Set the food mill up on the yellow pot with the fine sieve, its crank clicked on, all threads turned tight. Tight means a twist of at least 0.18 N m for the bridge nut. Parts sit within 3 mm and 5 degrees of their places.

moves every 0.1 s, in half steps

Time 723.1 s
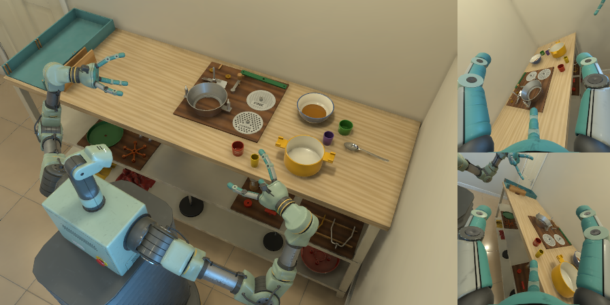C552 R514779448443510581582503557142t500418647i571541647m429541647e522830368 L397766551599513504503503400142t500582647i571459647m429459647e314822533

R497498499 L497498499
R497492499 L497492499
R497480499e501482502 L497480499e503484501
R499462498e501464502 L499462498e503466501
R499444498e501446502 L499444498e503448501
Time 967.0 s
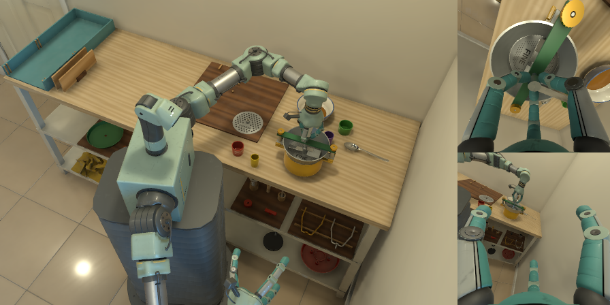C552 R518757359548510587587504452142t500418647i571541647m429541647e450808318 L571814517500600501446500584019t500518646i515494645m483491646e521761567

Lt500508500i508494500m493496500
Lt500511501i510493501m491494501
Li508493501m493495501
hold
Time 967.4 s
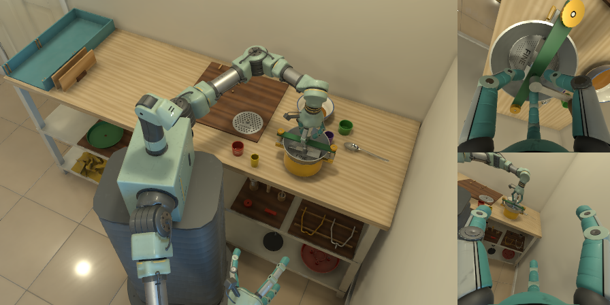C552 R518757359548510587587504452142t500418647i571541647m429541647e450808318 L571814517500600501446500584040t500528647i524487646m475486646e521762567

Lt500502500
Li501499501
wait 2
L498480501
L498460501
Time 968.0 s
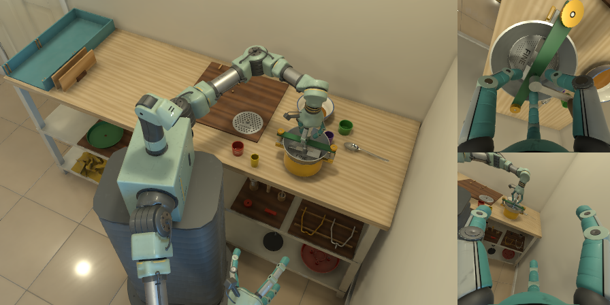C552 R519757360548510587587504452142t500418647i571541647m429541647e450808318 L571813517500600501446500584043t500530646i526485647m474485647e521761567

L498430501499500498500
L498410501500500494500
L499400503500500483500
L499404503502500471500
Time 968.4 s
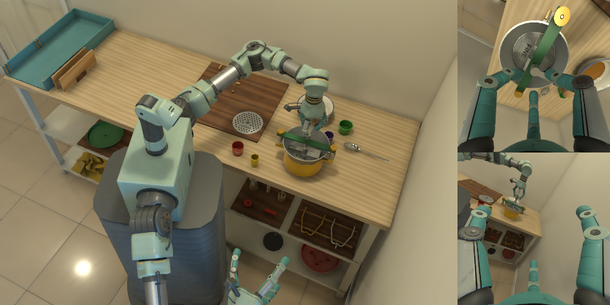C552 R519757359548510587587504452142t500418647i571541647m429541647e450808318 L571800517505600500446502584043t500530646i526485647m474485647e520755567

L501422502503500463500
L501442504503500456500
L503456503503500452500
L503462503503500452500
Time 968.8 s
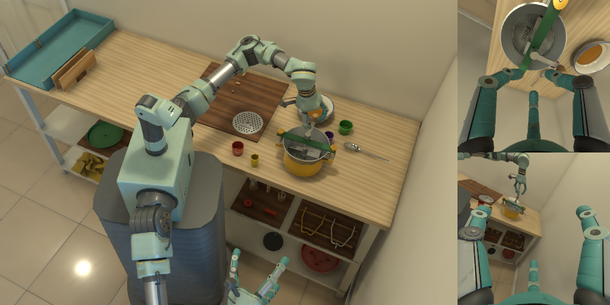C552 R518757359548510587587504452142t500418647i571541647m429541647e450808318 L573791518528596502448513584043t500530646i526485647m474485647e516752570

L503464501502500450500
L503464501503500452500e472500528
L501464502502500450500
L503464501504500449500
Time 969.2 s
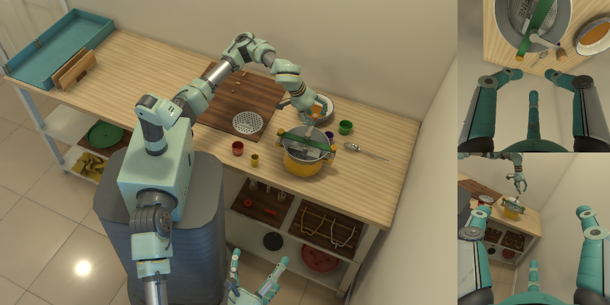C552 R518757360548510587587504452142t500418647i571541647m429541647e450807318 L574785518552585504453525585043t500530646i526485647m474485647e512752575

L503464501504500449500
L503464501503500452500
L503466501502502454500
L501470502503502458500
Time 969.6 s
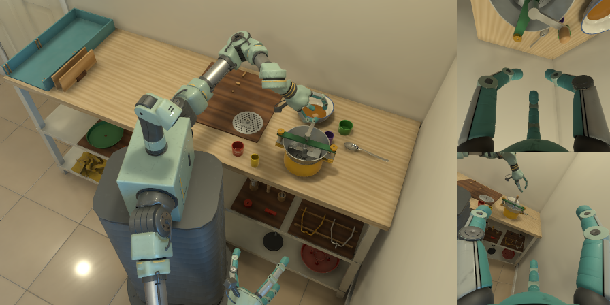C552 R518757360548510587587504452142t500418647i571541647m429541647e450808318 L575779518573569505461535585043t500530646i526485647m474485647e508753578

L501476502502500465500
L501480502501500474500
L500488500501500485500
hold
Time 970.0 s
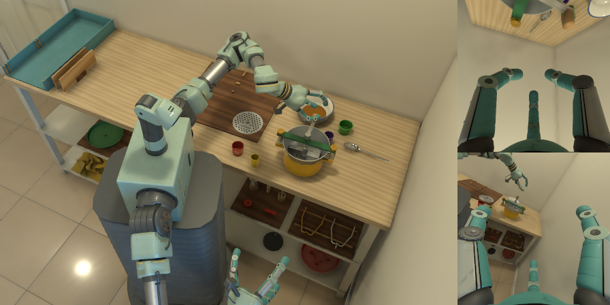C552 R518757360548510587587504452142t500418647i571541647m429541647e450808318 L576776518581558505466539586043t500530646i526485647m474485647e507755580

hold
hold
hold
L497498503
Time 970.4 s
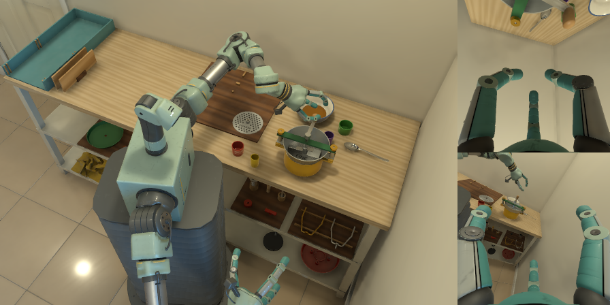C552 R518757360548510587587504452142t500418647i571541647m429541647e450807318 L576776517582557506467539586043t500530646i526485647m474485647e507755580

hold
hold
hold
hold
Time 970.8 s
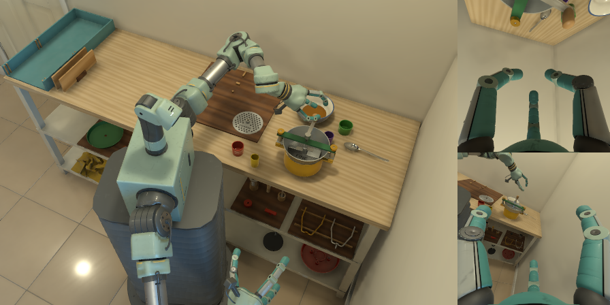C552 R518757360548510587587504452142t500418647i571541647m429541647e450807318 L576776518582557506467539586043t500530646i526485647m474485647e506755580

done
